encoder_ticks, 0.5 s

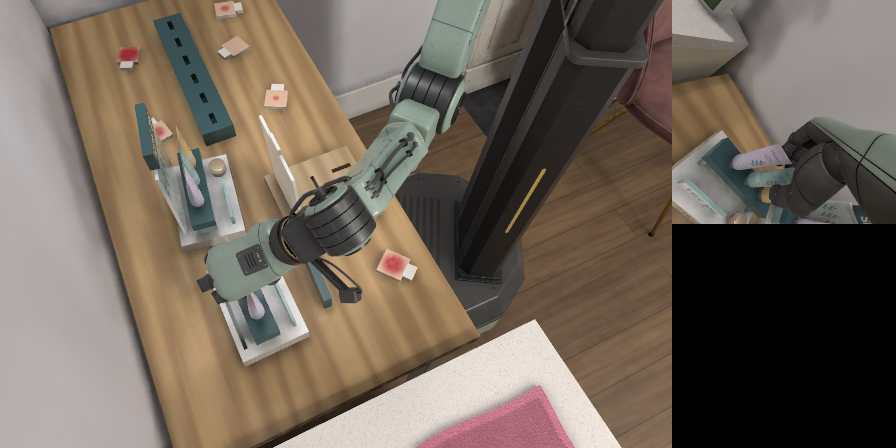R joints -68 23 91 -41 -91 18, 429 477 162, 26 -37 -89, 84 53 3, 28, tips 19 32 149, 31 79 150, 9 79 150, -13 49 77. Torso joints 717. Base. Camera 249 795 934, 5 -48 -88, -100 -10 0
1274,2304,3085,1583,1017,2250,28,19,32,149,31,79,150,9,79,150,-13,49,77,717,0,0,2048

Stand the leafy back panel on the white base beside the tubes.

1274,2317,3113,1582,986,2223,28,19,32,149,31,79,150,9,79,150,-13,48,79,717,0,0,2048
